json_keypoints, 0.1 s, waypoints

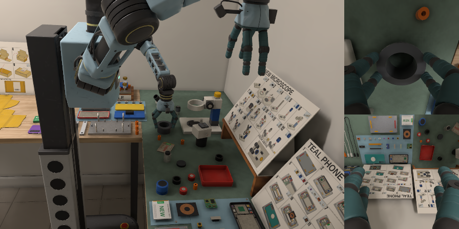R 442 -358 1341, 0 0 -100, 0 100 0, 112, tips 19 -66 131, 19 66 131, -19 66 131, -19 -66 131. L 333 218 842, 0 0 -100, -100 -1 0, 67, tips 19 40 131, 19 -43 131, -19 -42 131, -19 41 131. Base. Camera 169 -1008 1530, 14 88 -46, 99 -12 7
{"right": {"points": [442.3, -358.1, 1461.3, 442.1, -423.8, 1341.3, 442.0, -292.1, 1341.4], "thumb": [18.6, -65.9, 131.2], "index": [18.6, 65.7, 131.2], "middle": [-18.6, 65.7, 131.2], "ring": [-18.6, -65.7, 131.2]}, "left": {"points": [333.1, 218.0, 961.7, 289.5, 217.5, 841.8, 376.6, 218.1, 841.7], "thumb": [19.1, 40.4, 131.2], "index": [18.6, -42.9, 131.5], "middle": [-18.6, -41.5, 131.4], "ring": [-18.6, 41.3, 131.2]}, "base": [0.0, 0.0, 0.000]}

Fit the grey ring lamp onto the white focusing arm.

{"right": {"points": [442.4, -358.9, 1461.2, 442.2, -424.6, 1341.1, 442.2, -292.9, 1341.2]}, "left": {"points": [332.6, 218.1, 962.4, 296.6, 216.9, 842.4, 368.7, 217.6, 842.5], "thumb": [18.3, 27.9, 129.8], "index": [18.6, -19.1, 128.4], "middle": [-18.6, -21.3, 128.4], "ring": [-18.6, 18.9, 128.2]}, "base": [-0.4, 0.1, 0.001]}
